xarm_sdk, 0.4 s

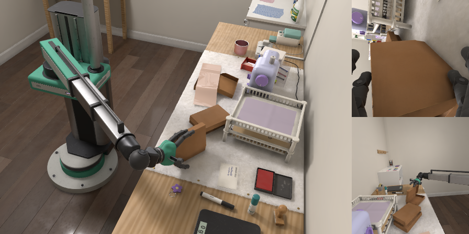R 378 801 88, -79 49 -36, 44 5 -89, 126, tips 18 -74 147, 18 74 147, -18 63 150, -18 -65 150. Camera 1249 977 1007, -74 -19 -65, -30 95 5
arm.set_servo_cartesian([378.4, 800.7, 88.5, -112.1, -15.0, 64.6])
arm.set_gripper_position(850)
arm.move_thumb(18.4, -73.9, 146.6)
arm.move_index(18.4, 73.7, 146.7)
arm.move_middle(-18.4, 62.6, 149.9)
arm.move_ring(-18.4, -65.3, 149.9)

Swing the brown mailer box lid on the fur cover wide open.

arm.set_servo_cartesian([380.2, 804.2, 88.1, -111.8, -10.8, 65.3])
arm.move_thumb(18.4, -73.8, 146.7)
arm.move_index(18.4, 73.6, 146.7)
arm.move_middle(-18.4, 60.6, 150.9)
arm.move_ring(-18.4, -64.1, 151.0)
